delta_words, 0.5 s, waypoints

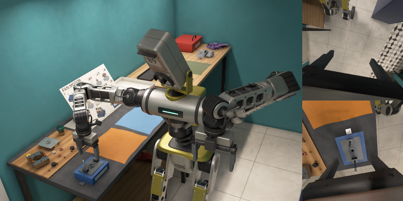R -348 855 1092, 0 100 0, 88 0 -47, 88. L 160 645 750, 0 100 0, 88 0 -47, 110. Base. Camera 970, -3 47 88, 100 7 0

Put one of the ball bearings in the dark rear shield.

R up 10 L up 10 B500500500
